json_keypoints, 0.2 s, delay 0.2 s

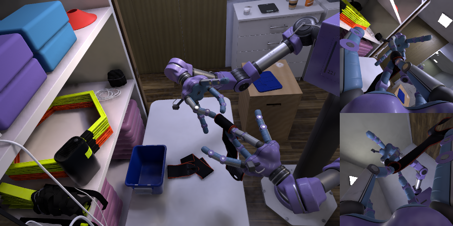R 677 -159 533, 0 97 -22, -99 -4 -16, 24, tips 0 -22 179, 142 0 161, 0 22 179, -144 0 159. L 701 -56 531, 0 -99 13, 7 13 99, 0, tips 0 6 182, 115 0 177, 4 -14 183, -123 0 175. Camera 1078 303 1140, -30 -66 -69, -83 54 -15
{"right": {"points": [677.3, -276.1, 560.2, 699.0, -158.3, 536.8, 655.3, -160.0, 529.7], "thumb": [0.0, -21.8, 179.1], "index": [142.1, 0.0, 161.1], "middle": [0.1, 22.2, 178.5], "ring": [-144.0, 0.0, 159.4]}, "left": {"points": [700.1, 63.0, 515.1, 701.3, -54.5, 541.2, 700.0, -57.2, 521.4], "thumb": [0.0, 5.6, 181.8], "index": [115.5, 0.0, 176.6], "middle": [4.3, -13.9, 182.6], "ring": [-122.7, -0.1, 174.9]}}

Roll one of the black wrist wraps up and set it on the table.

{"right": {"points": [677.3, -276.1, 560.1, 699.1, -158.3, 536.8, 655.2, -159.9, 529.7], "thumb": [0.0, -22.0, 178.3], "index": [145.5, 0.0, 157.6], "middle": [0.1, 22.4, 178.4], "ring": [-146.5, 0.0, 157.7]}, "left": {"points": [700.0, 63.0, 515.2, 701.3, -54.5, 541.3, 700.0, -57.2, 521.5], "thumb": [0.0, -5.8, 175.9], "index": [116.2, 0.0, 176.4], "middle": [0.1, 5.8, 171.3], "ring": [-128.2, 0.0, 171.3]}}
